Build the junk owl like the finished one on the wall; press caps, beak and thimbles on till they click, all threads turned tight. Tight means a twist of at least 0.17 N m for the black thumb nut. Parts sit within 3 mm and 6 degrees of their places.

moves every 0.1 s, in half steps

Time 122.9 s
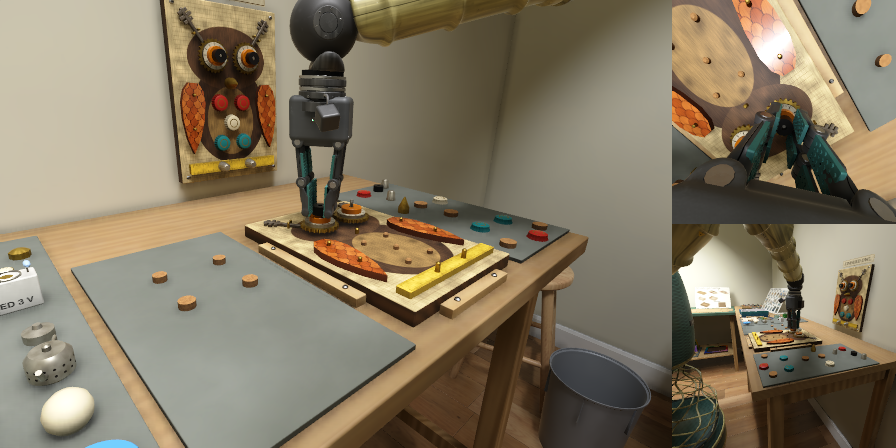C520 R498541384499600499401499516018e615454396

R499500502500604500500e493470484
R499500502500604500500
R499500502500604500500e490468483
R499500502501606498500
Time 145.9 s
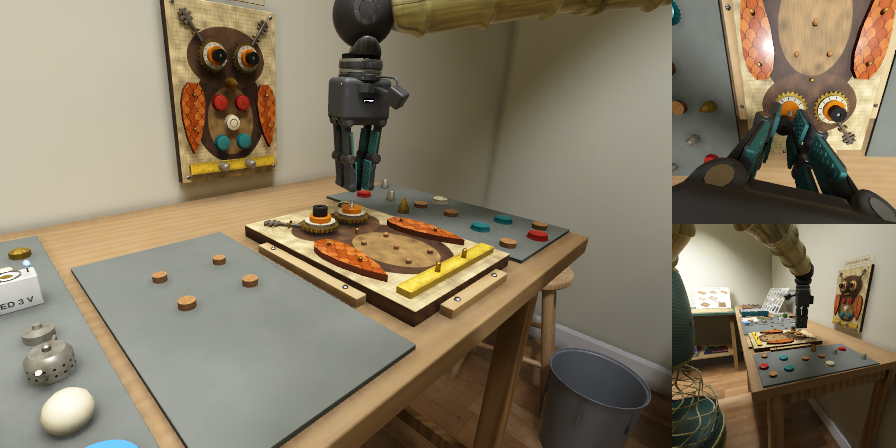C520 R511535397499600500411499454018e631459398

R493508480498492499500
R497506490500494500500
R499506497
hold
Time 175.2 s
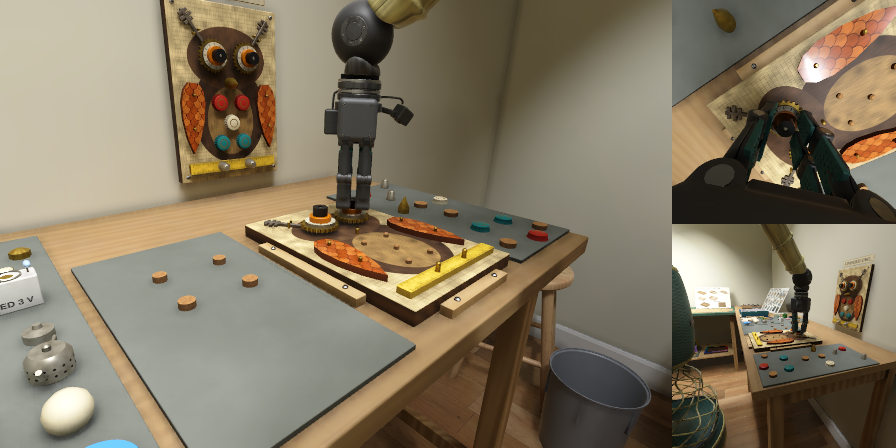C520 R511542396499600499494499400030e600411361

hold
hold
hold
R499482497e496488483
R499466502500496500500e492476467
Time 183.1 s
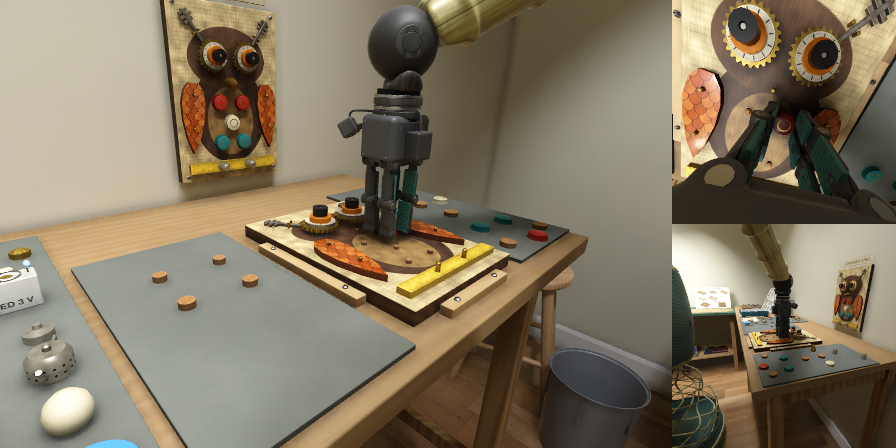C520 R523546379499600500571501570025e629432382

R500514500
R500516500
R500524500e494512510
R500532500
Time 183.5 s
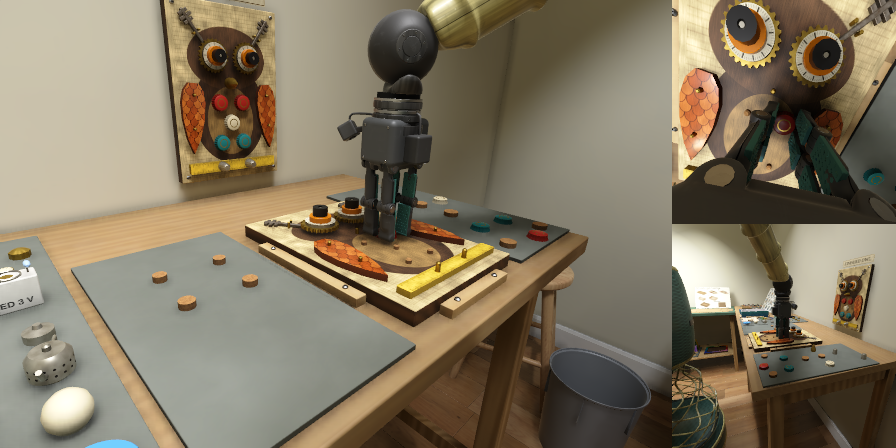C520 R523548379499600500571500570025e629432382

hold
hold
R500520500
R500510500
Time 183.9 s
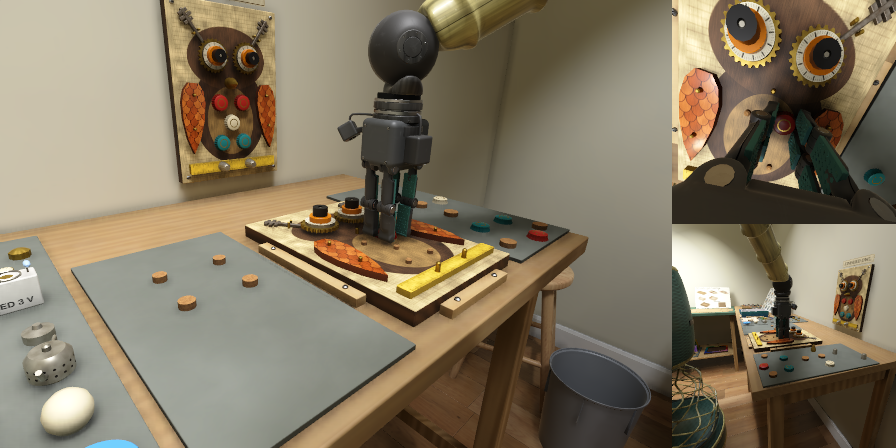C520 R523548379499600500571501570025e629432383

R500502500
R500496500
hold
hold
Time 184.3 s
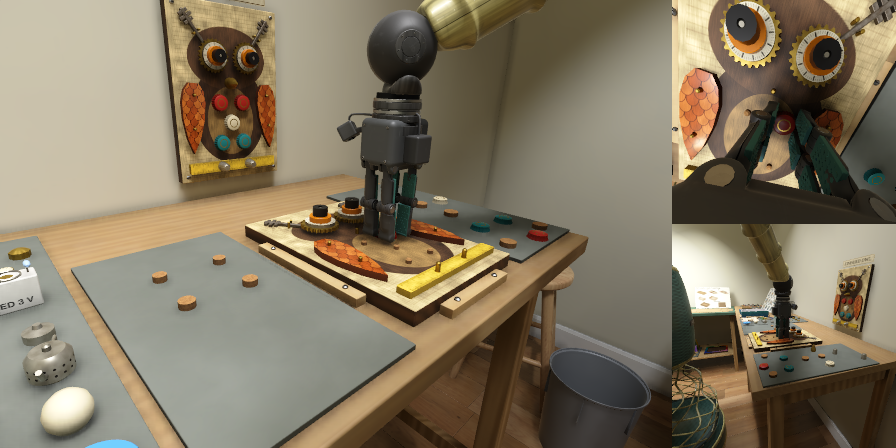C520 R523548379500600500571501570025e629432382

R500496500500500500510
R500496500500500500507
hold
hold
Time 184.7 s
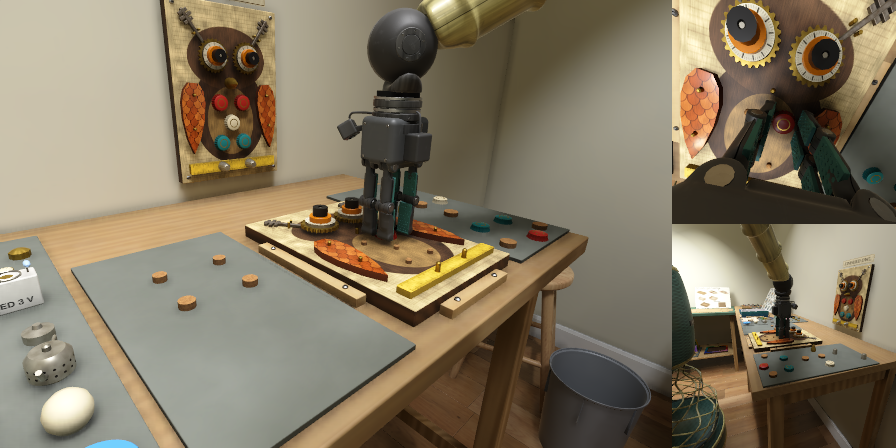C520 R523547379500600500571501570032e629432382

hold
hold
R500484500
R506466502e524496494
R535458516e557502492
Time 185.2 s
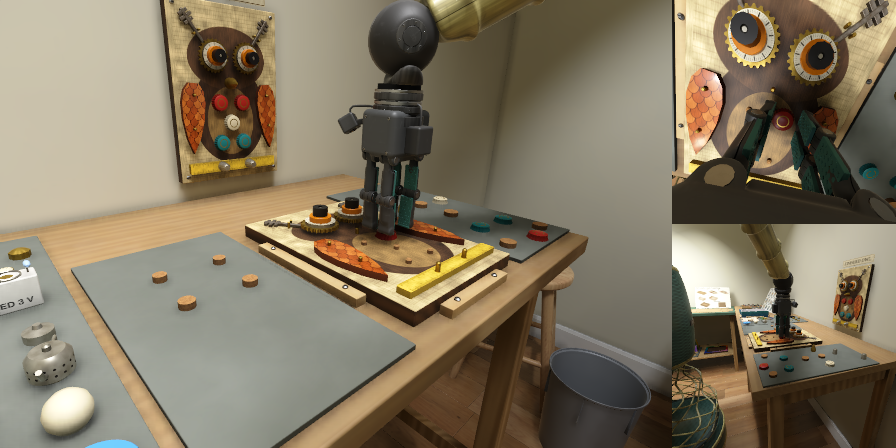C520 R523544379499600500571501570032e631431381

R565462532500502500507e587510492
R583476541e602520493
R588488544e604528494
R591496542501502498500e602536493
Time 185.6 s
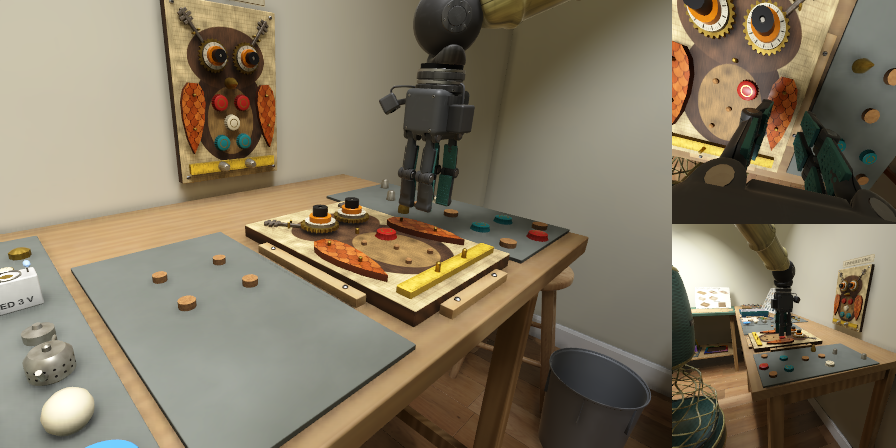C520 R540538388499600500572501570039e652436380

R591498542e598542492
R586502543e592544491
R577506539501502498500e579544490
R559508530
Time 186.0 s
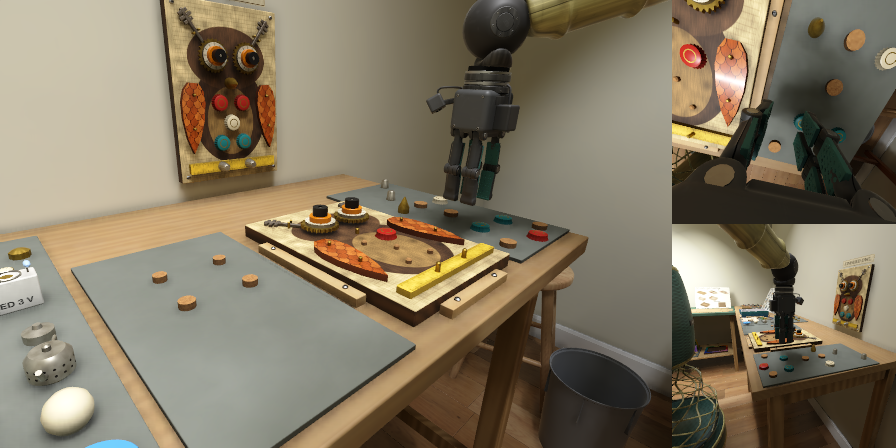C520 R559538397499600500573501568039e673446378

R541508521
R525508512
R517508507
R507506503
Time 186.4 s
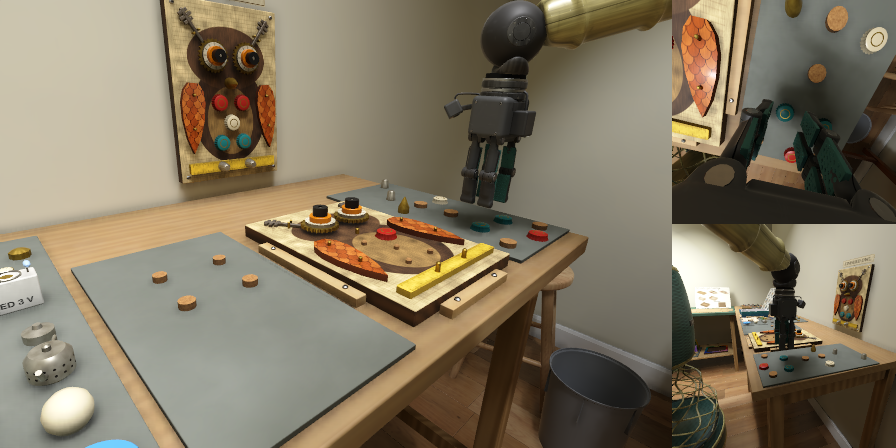C520 R565540400499600500573501568039e680450377

R502504501
R500502500
hold
hold
hold
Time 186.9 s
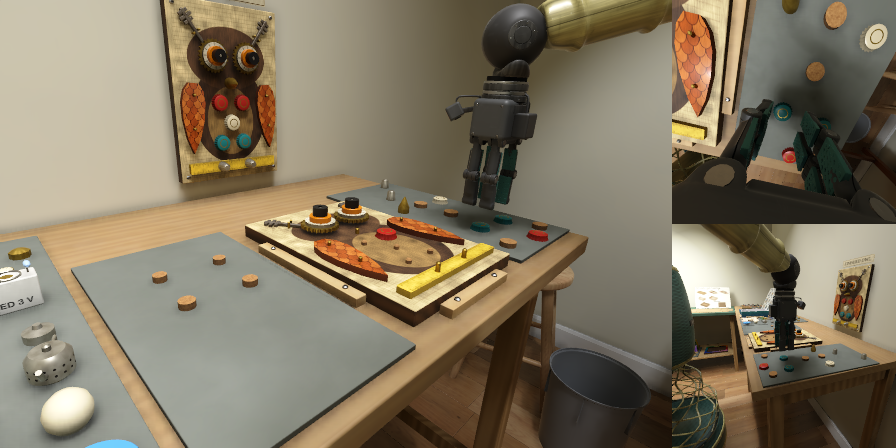C520 R566541401499600500573500568039e680450377

hold
R499514497
R499528497
R498540499e493514512
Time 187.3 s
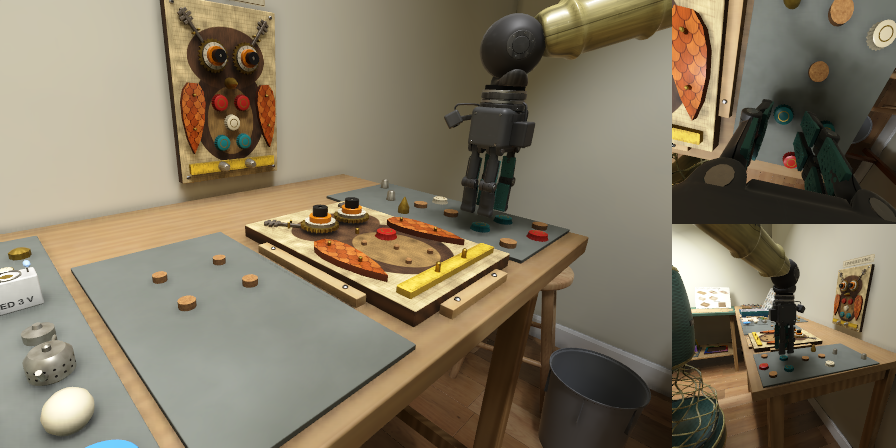C520 R566545400499600500573500568039e679451377

R500542500e495516513
R500532500e494510509
R499518497e496506505
R499506497
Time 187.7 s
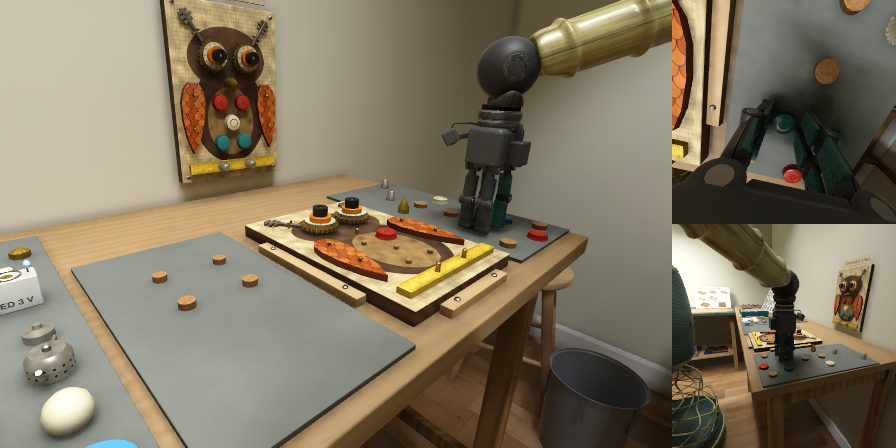C520 R566551400500600500573500568039e678453380

R500502500
R500500500
R498500499500502500474
R498498499
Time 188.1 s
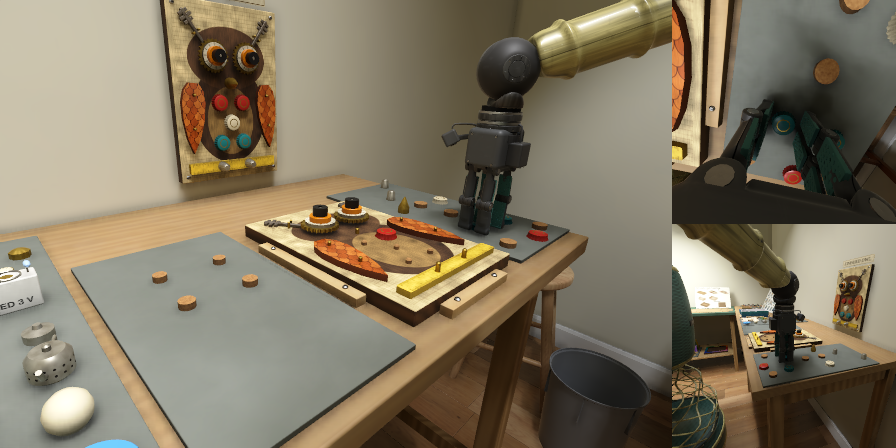C520 R566551400499600500574500568038e678453380

R500498500500500500500
hold
hold
hold
R499484497
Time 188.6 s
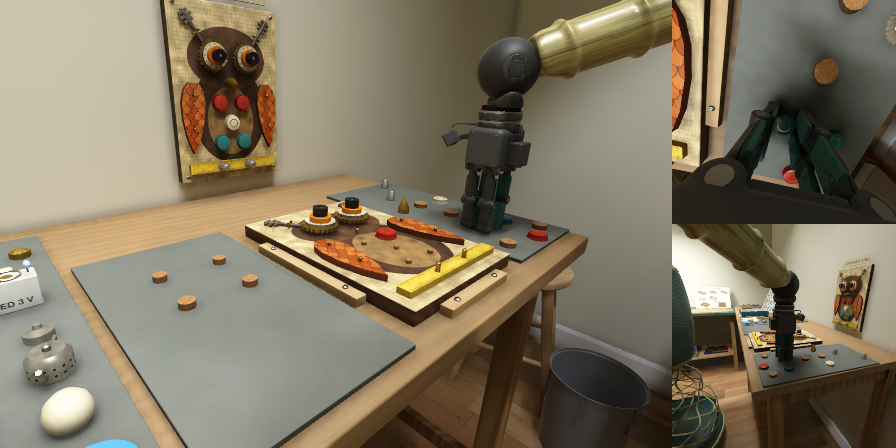C520 R566551401499600500574501568025e678453380

R494466493
R476454473
R456454448e465458495
R440466433e446452500
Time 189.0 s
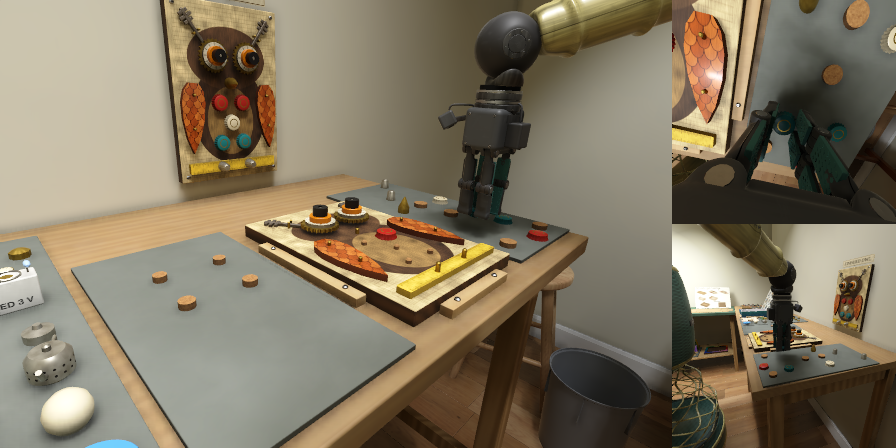C520 R561543395499600500574500568025e674447378

R434480427e433450501
R433492424497502501500e425450500
R432498421e420454501
R431498423499502502500e416456499
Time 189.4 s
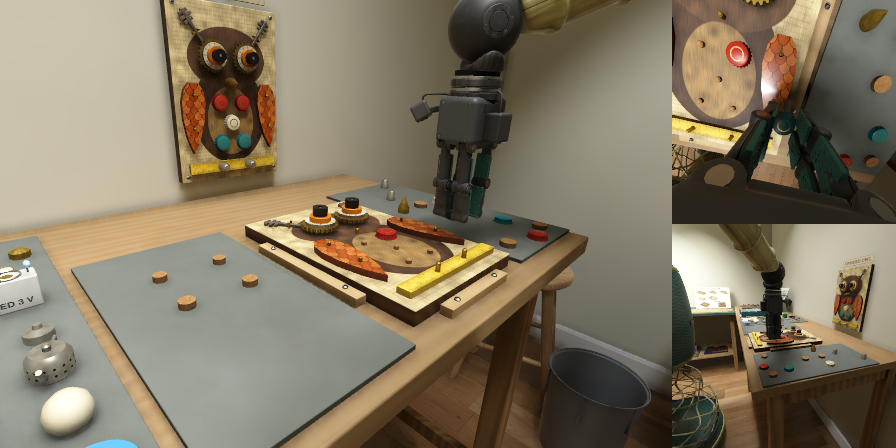C520 R546540379500600500574500567025e657435378

R431500423e415460498
R436504427e418466495
R442506434e422472495
R456506448e439480495
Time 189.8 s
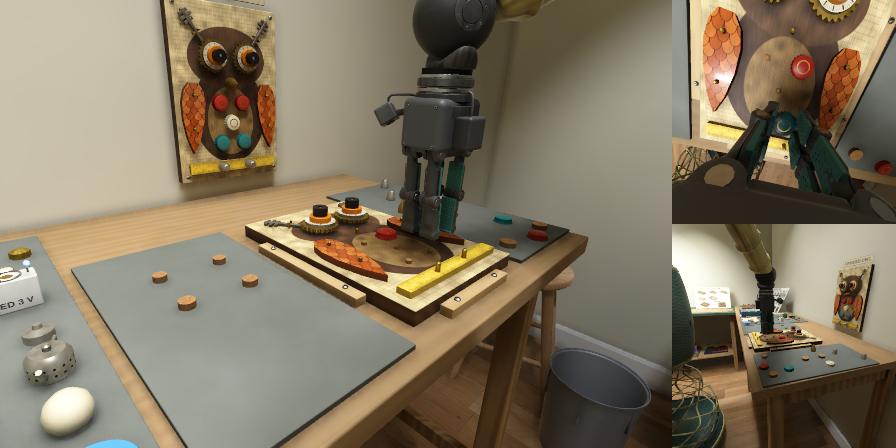C520 R533541363500600500575500567025e639427377

R469508464e456488498
R480508479e472496500
R490508487e482500502
R494506493
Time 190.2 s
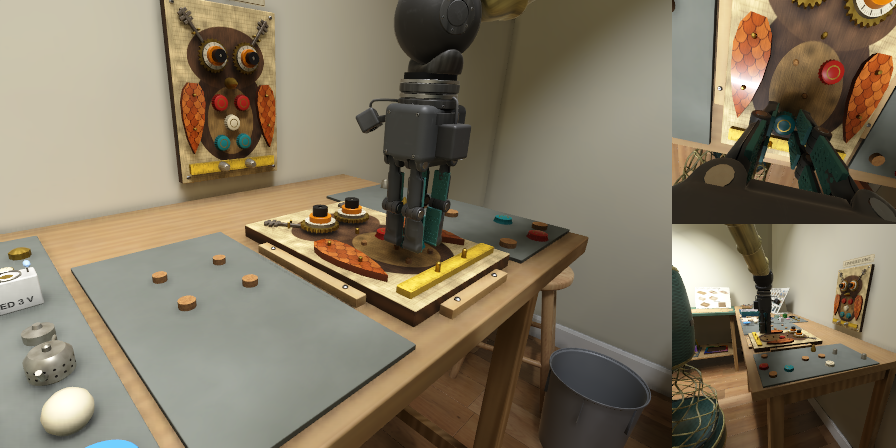C520 R528542358500600500575501567025e631425376

R497504497
hold
hold
hold
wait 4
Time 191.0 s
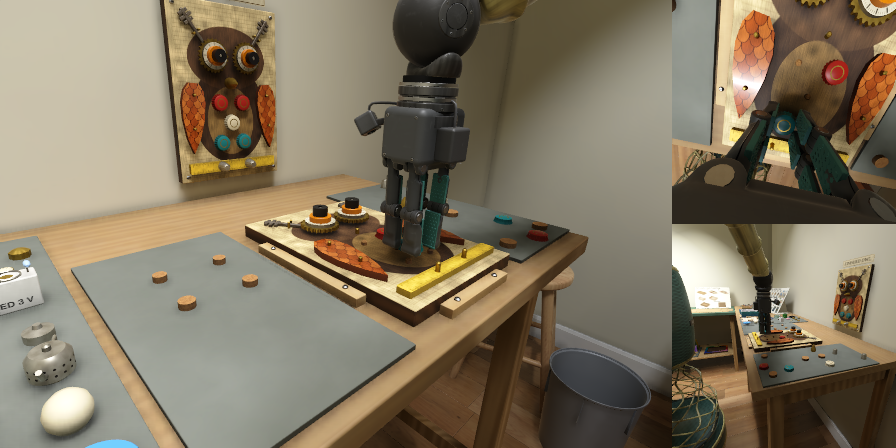C520 R528543357499600500574501567025e631425376

R499508497
R499514497500502500500
R500516500
R500514500
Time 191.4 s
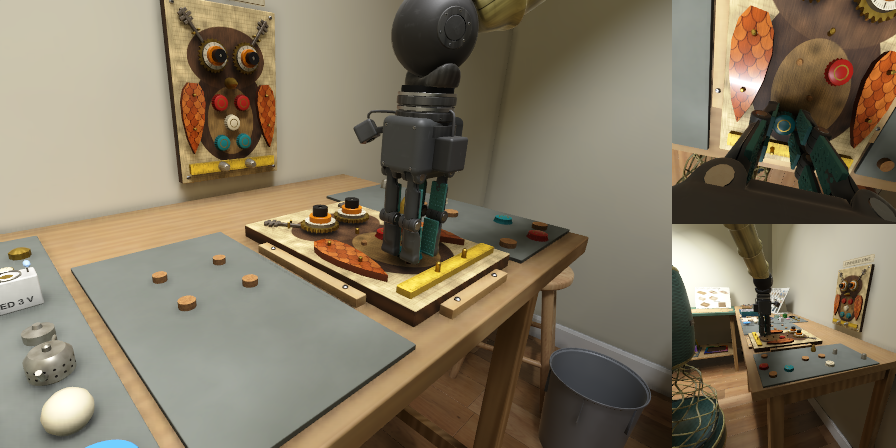C520 R527545357499600500575501566025e629425377

R500512500
R500512500
R501514498
R501516498
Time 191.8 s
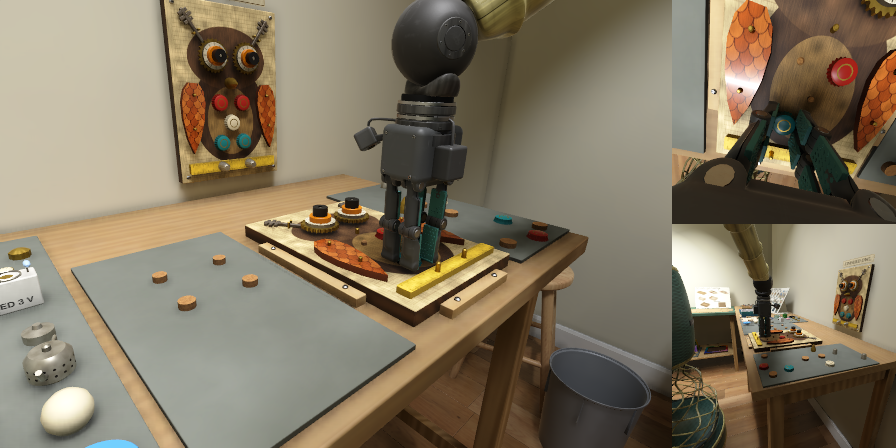C520 R528547357499600500575501566025e628425377

R500524500e490510509
R500530500e487514512
R500530500e487512510
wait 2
R500520500
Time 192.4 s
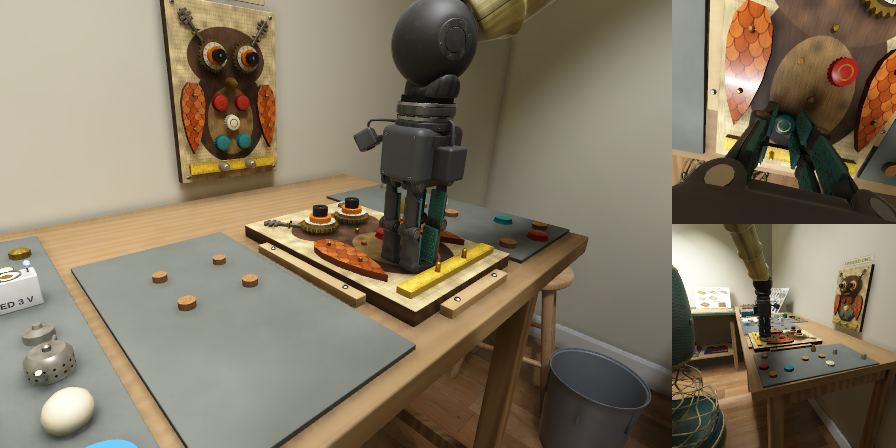C520 R527548357499600500575501566025e627426378

R500510500
R500502500
R500496500
hold
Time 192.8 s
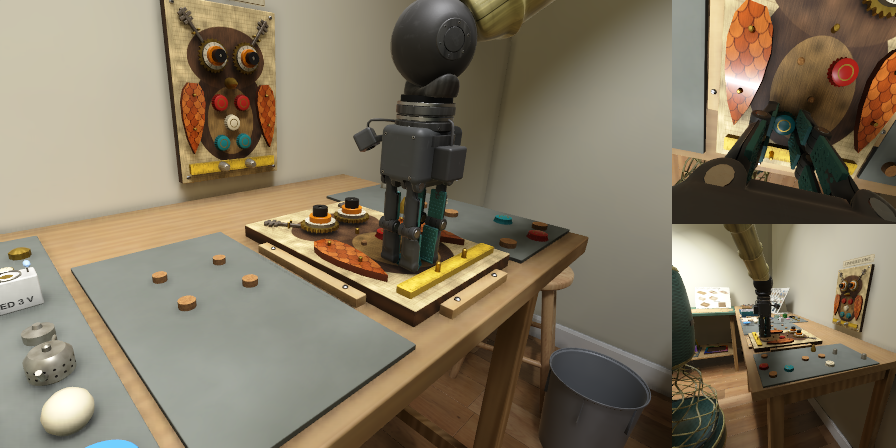C520 R527548357499600499575501566025e628426377

hold
R500496500500500500510
R500496500500500500508
hold
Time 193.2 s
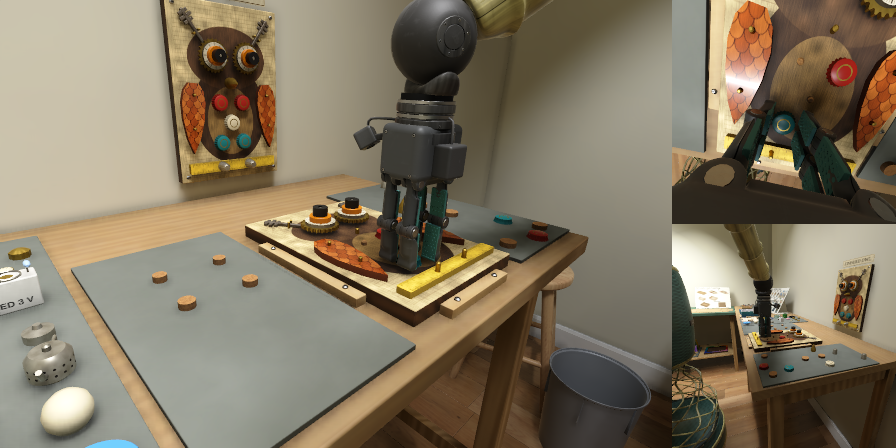C520 R528547357499600499575501566033e628426377

hold
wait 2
R500482500
R503464508e524498494
R515458538e549510500
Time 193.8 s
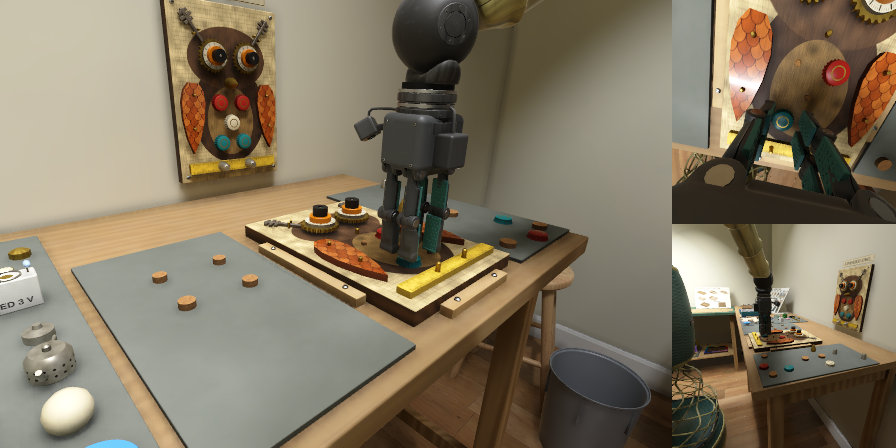C520 R528543358499600499575501566033e631425376

R529466574500502500506e566522507
R535478596e568530512
R536488598501502498500e561534514
R537496601e553536512
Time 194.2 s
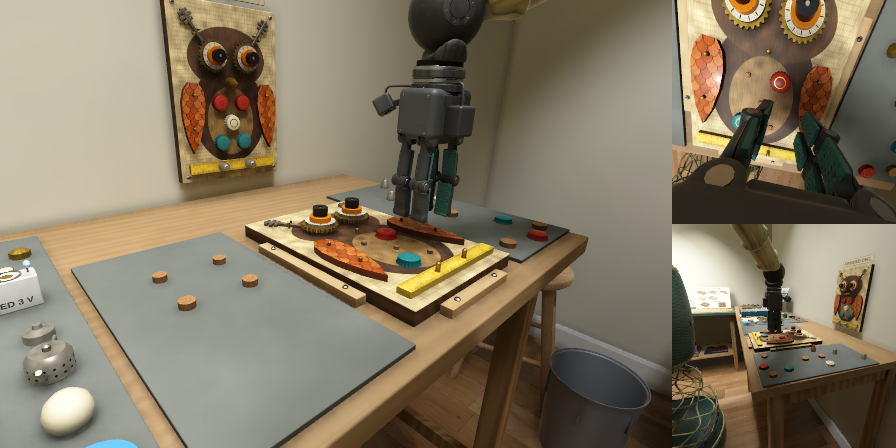C520 R535538376499600499576501565039e645431379

R537498601503502499500e549534511
R537500601502504501500e543532511
R537500601e538530508
R537502601e530530510
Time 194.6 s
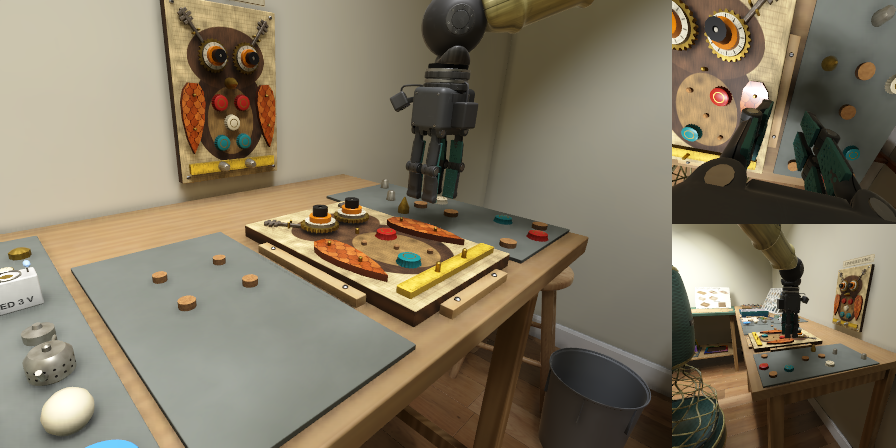C520 R543538399499600499577502564039e656439381

R537502601501502498500e526530510
R537500603e520528510
R537500601503502499500e516526508
R535502596503502499500e512522509
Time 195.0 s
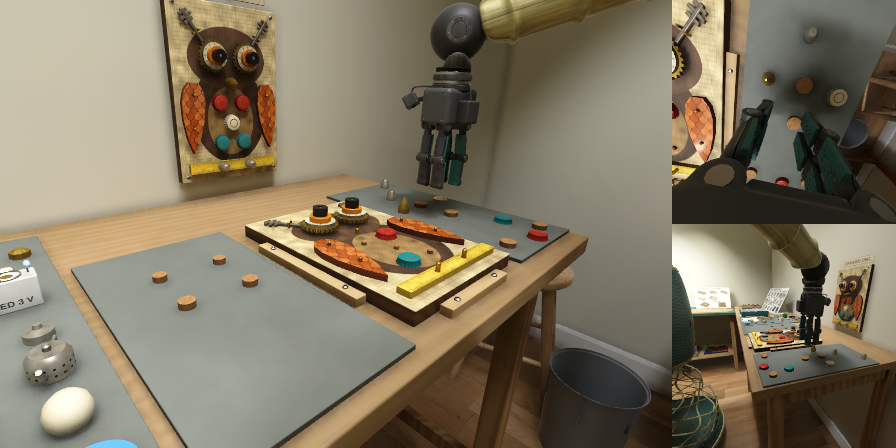C520 R552538421499600499578502563039e661446383

R533504591503502499500e504520510
R525506572503502499500e501516509
R517508550
R510508530
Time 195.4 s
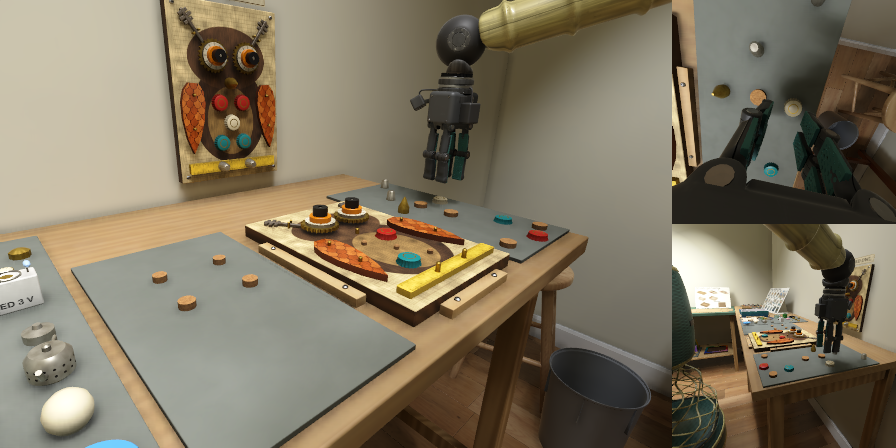C520 R558539437499600499579501562039e662450385

R505506519
R501506509
R499504502
R500502500
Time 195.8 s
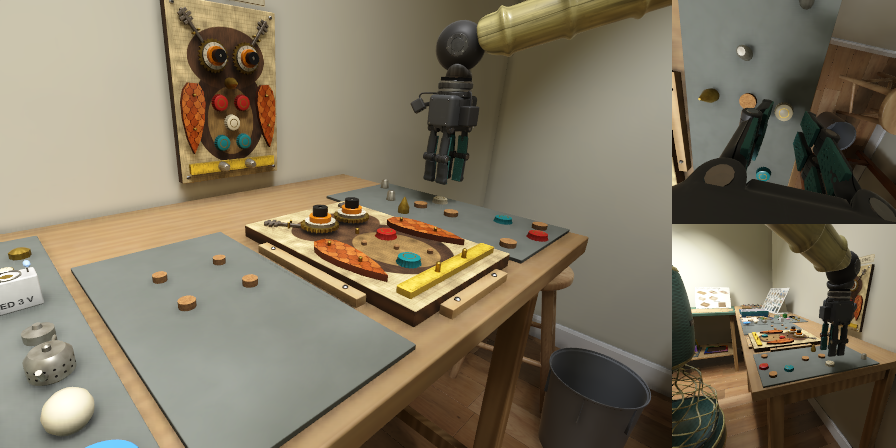C520 R558541440499600500579501562039e661450386

hold
hold
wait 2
R498514499500502500500
R498528499
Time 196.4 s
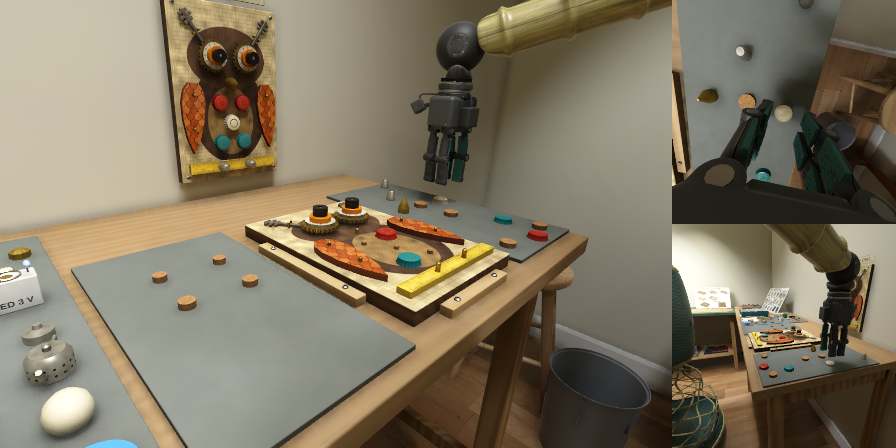C520 R558542440499600500579501561039e661450386

R500540500
R501540498e498518510
R499532497
R498520499
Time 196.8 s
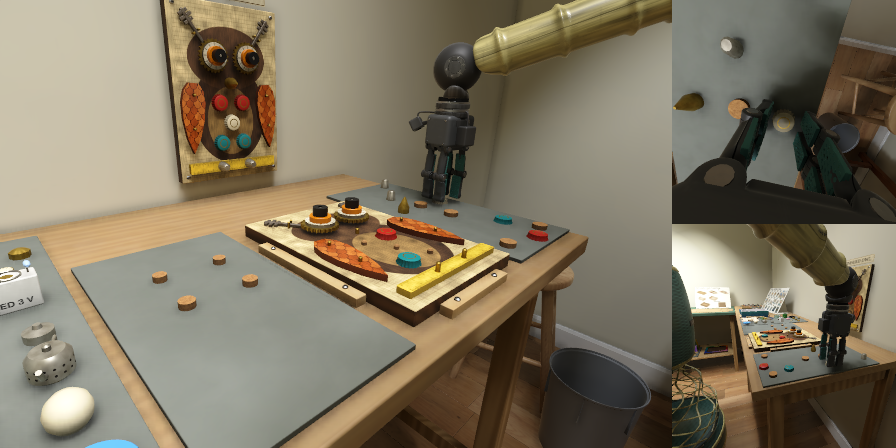C520 R558550440500600500579500561039e660453388

R498508499
hold
hold
R501498498500500500475
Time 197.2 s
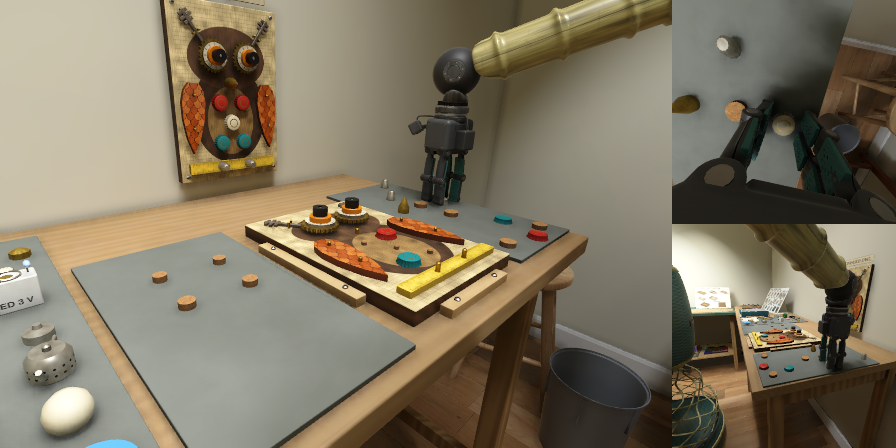C520 R558551440499600500579501561039e660454388

hold
hold
hold
hold
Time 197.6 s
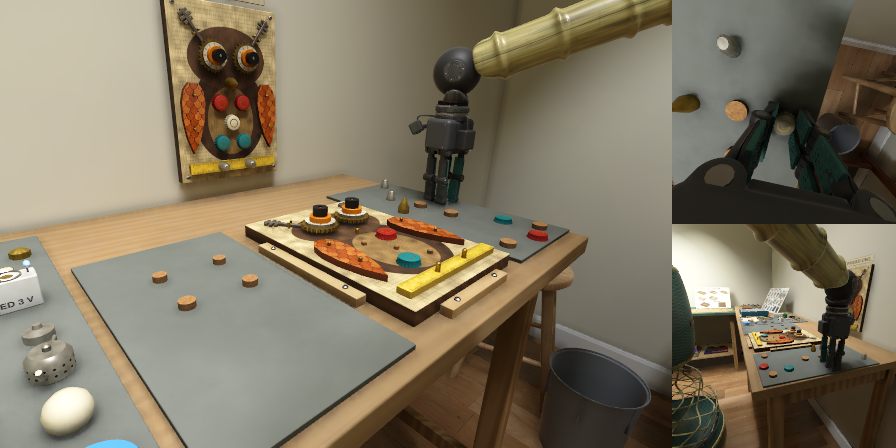C520 R558551440499600500579501561025e660453388

hold
R498484499
R496466494
R485454468500506500500
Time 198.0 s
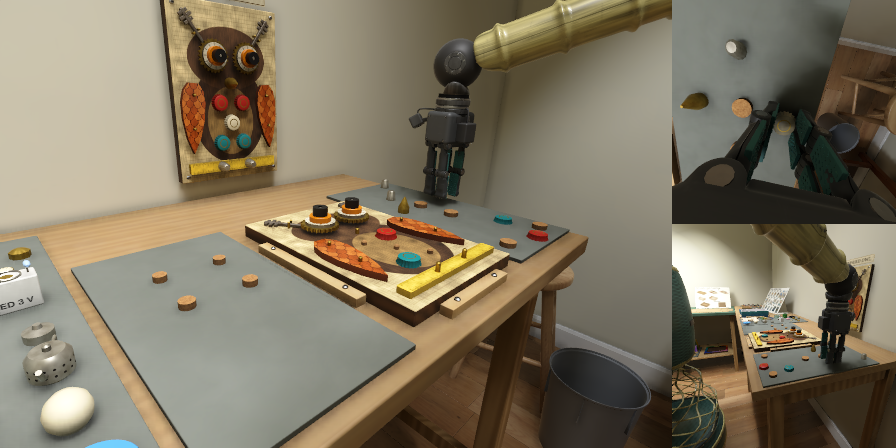C520 R558547439499600500580501560025e660452387

R472452440500512500500e500470485
R463464421500514500500e493468484
R460480411500514500500e484466487
R457492408500514500500e477468489
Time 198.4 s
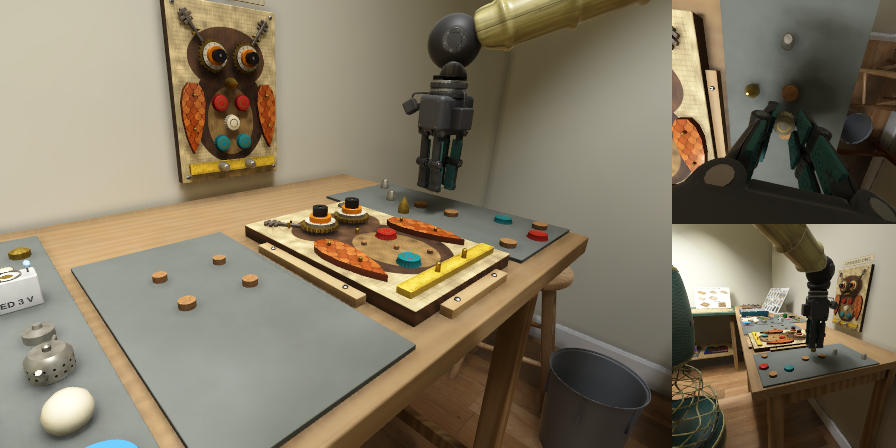C520 R550540421499600501586500552025e659445384

R457494408498514499500e472468489
R457498408497514501500e468468489
R457498408499514502500e464464488
R457498408500514500500e458464488
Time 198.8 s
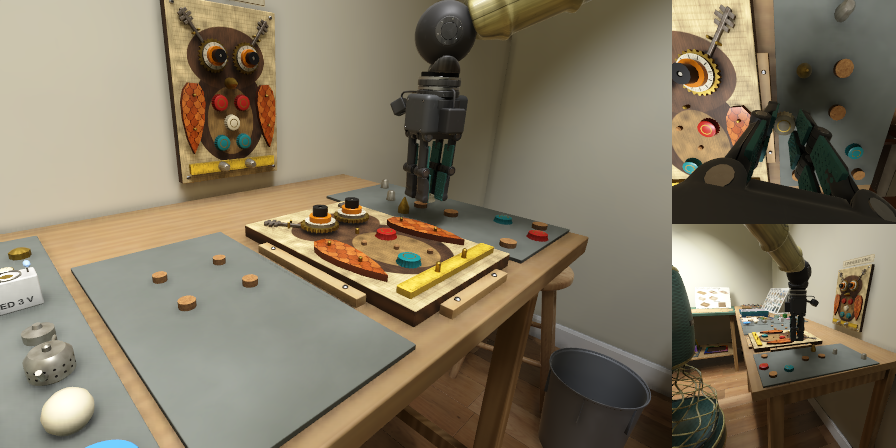C520 R540540401500600501591500542025e651437381

R455500407498514499500e453464488
R454500409497514501500e450464485
R456500410499514502500e448464484
R460502415499514502500e448466484
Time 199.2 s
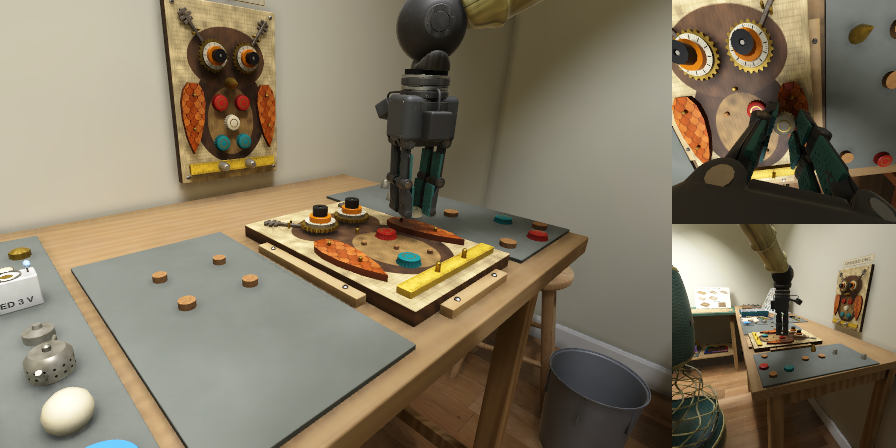C520 R531540381500600501595500532025e640428378

R464504423497512501500e448470484
R472506441497510501500e459480488
R481508460500506500500e471488493
R488508476500504500500
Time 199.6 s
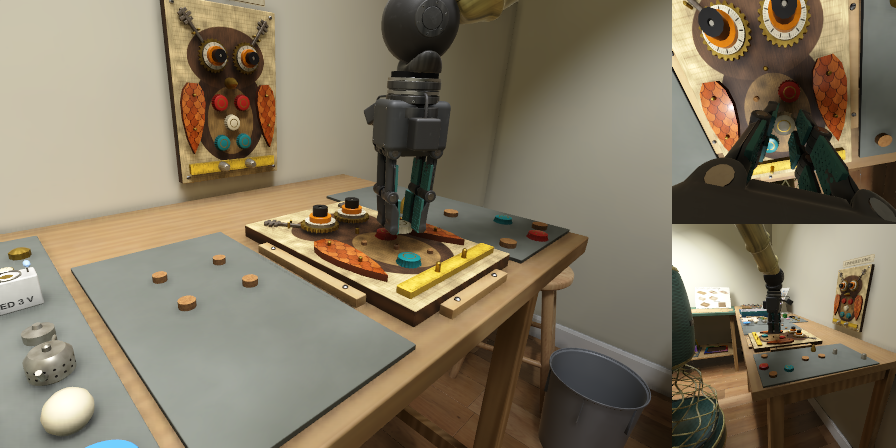C520 R526542369500600500597500526025e630423375

R493508484
R497506492
R499504497
R498502499499502502500
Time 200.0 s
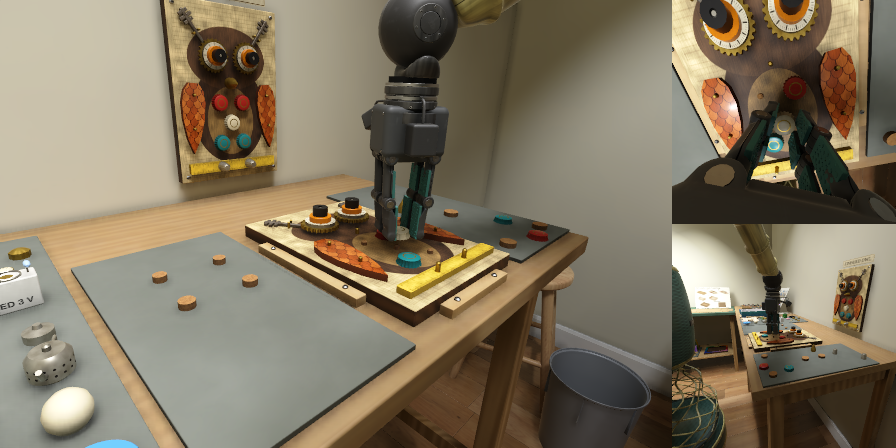C520 R525543368500600500597500525025e628422374

hold
R500498500500500500500
hold
hold
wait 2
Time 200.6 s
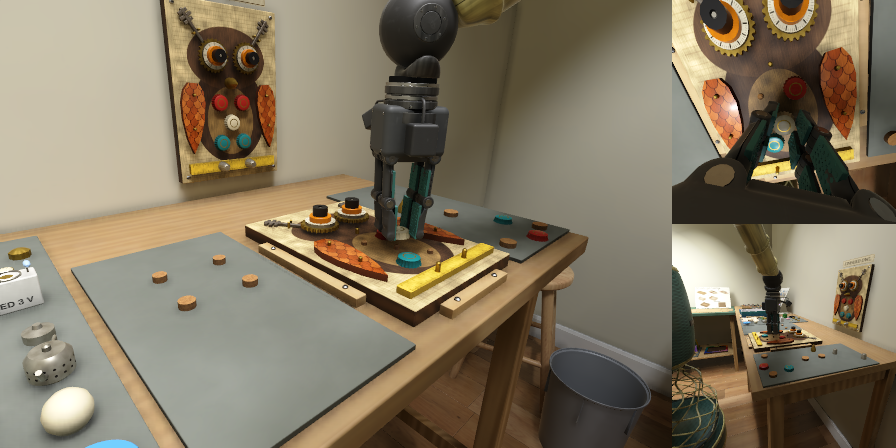C520 R525543368499600500597501525025e628423374

R501506498
R501512498
R500516500
R500514500
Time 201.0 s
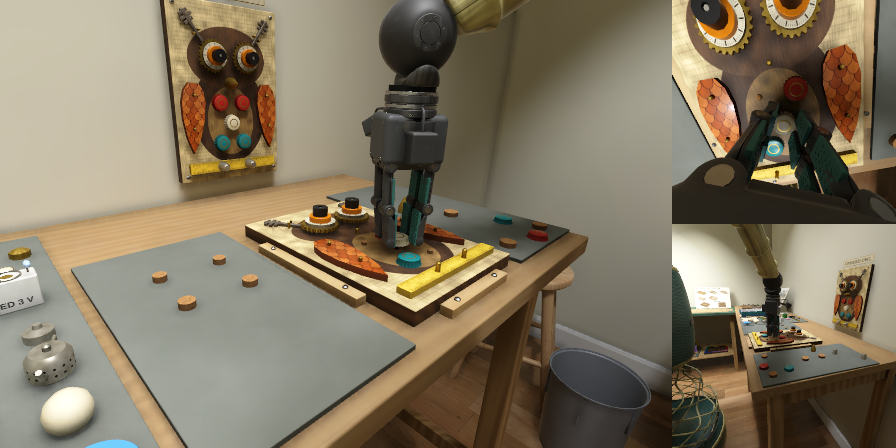C520 R525546368499600500597501525025e627423375

R500512500
R498510499
R498512499
R500516500
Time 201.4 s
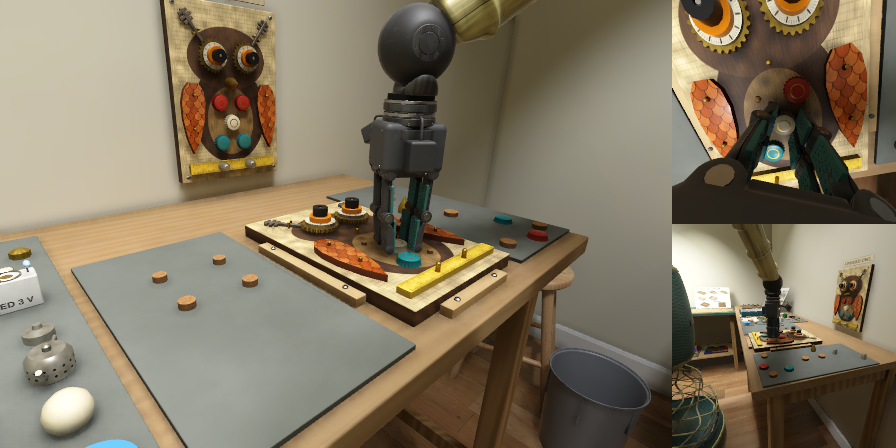C520 R525548368499600500597501525025e626423375

R500520500e492510510
R500528500
hold
hold
R500520500
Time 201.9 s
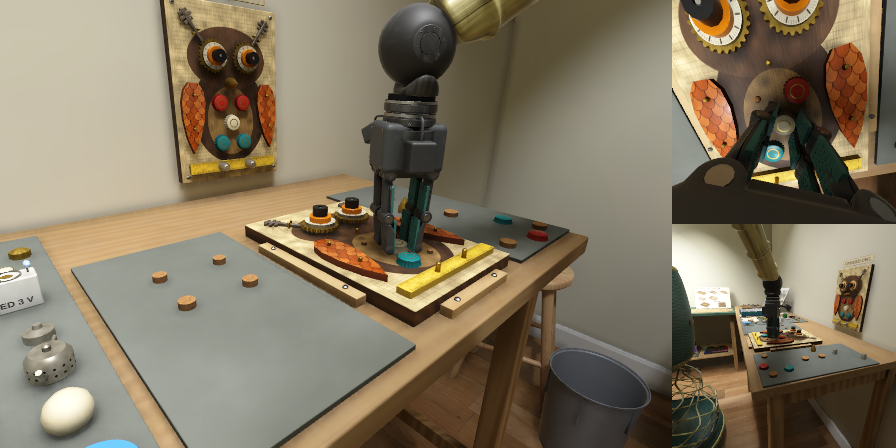C520 R525548368499600500597501525025e625424376

R500510500
R500502500
R500498500
R500496500
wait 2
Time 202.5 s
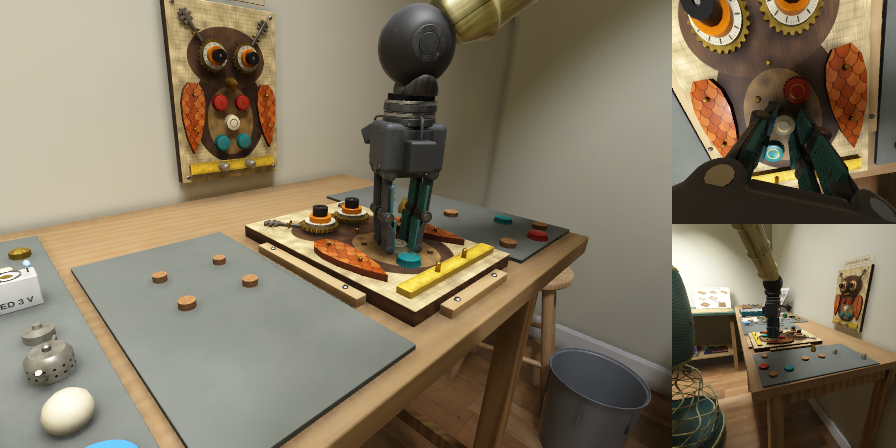C520 R525548368499600500597501525025e626423375

R500496500500500500510
R500496500500500500508
hold
hold
